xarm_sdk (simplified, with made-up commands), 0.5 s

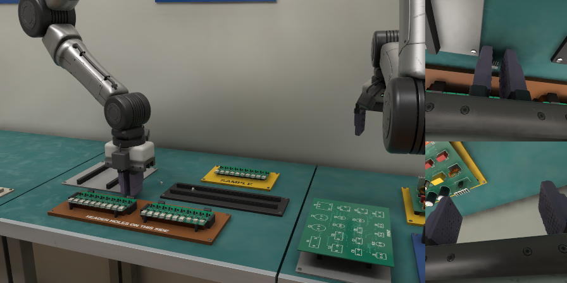R 215 -239 953, 13 -4 -99, 26 97 0, 94. L 50 279 820, 0 0 -100, -2 -100 0, 13. Base. Camera -724 -172 1186, 91 31 -28, 32 -95 0
right.set_servo_cartesian([214.9, -238.6, 952.6, -179.8, 7.5, 164.9])
right.set_gripper_position(850)
left.set_servo_cartesian([50.4, 278.8, 820.0, -179.9, 0.1, -1.2])
left.set_gripper_position(118)
base.move(0.0, 0.0, 0.0)

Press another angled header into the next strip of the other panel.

right.set_servo_cartesian([214.9, -238.7, 952.9, -179.9, 7.5, 165.0])
left.set_servo_cartesian([50.4, 278.9, 814.4, -180.3, 0.0, -1.2])
